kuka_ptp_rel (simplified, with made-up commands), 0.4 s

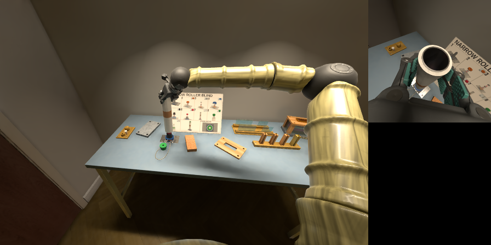R joints 121 40 74 112 71 56 63, 818 -45 328, 72 25 -65, 33 -94 0, 53. Torso joints 612. Head -11 34. Camera 138 -18 609, 81 -16 -56, -19 -98 0

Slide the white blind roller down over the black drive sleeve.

PTP_REL {A1 -0.42, A2 0.09, A3 -0.35, A4 0.48, A5 -0.95, A6 -0.26, A7 0.73}
GRIP(44.1)
